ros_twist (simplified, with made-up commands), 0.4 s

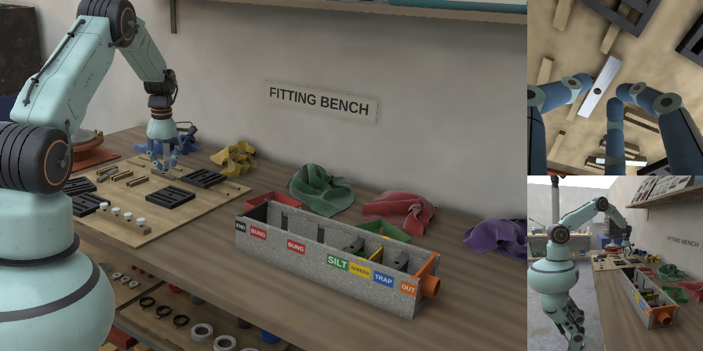R 540 250 54, -1 -1 -100, -100 3 1, 20, tips 0 -34 146, 9 5 147, -8 5 147. Base. Camera -472 -834 616, 76 54 -37, 59 -81 2

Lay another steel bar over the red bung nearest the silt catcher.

twist: {linear: {x: 0.000, y: 0.001, z: -0.007}, angular: {x: 0.00, y: 0.00, z: 0.00}}
gripper: {position: 0.020}
thumb: {thumb_x: 0.000, thumb_y: 0.000, thumb_z: 0.000}
index: {index_x: 0.000, index_y: 0.000, index_z: 0.000}
middle: {middle_x: 0.000, middle_y: 0.000, middle_z: 0.000}
cmd_vel: {linear: {x: 0.000, y: 0.000}, angular: {z: 0.000}}
